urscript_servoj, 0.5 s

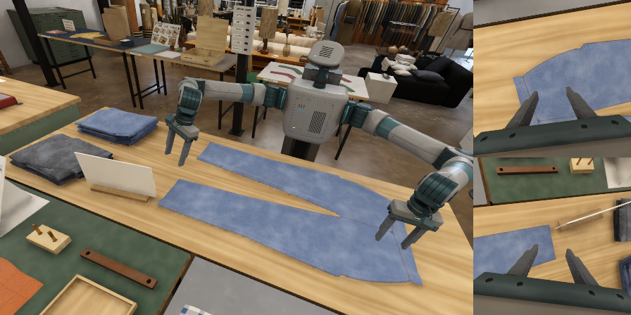R joints 104 53 -87 86 -100 104 -132, 678 -473 1039, 16 -24 -96, -33 -93 17, 72. L joints 92 49 -81 86 -89 100 -143, 664 370 949, 0 0 -100, 0 -100 0, 72. Torso joints 615. Base. Camera 1294 -27 1617, -76 -23 -61, -35 94 8
servoj([1.8161, 0.9323, -1.5211, 1.4953, -1.7405, 1.8085, -2.3095]) # right
rq_move(112) # right
servoj([1.6137, 0.8595, -1.4214, 1.4956, -1.5548, 1.7481, -2.5038]) # left
rq_move(111) # left
set_torso([0.615])
set_base([0.000, 0.000, 0.0000])

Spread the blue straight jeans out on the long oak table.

servoj([1.7142, 0.8599, -1.5144, 1.3893, -1.6859, 1.7188, -2.4412]) # right
servoj([1.5778, 0.8553, -1.4337, 1.3846, -1.5949, 1.7040, -2.6152]) # left
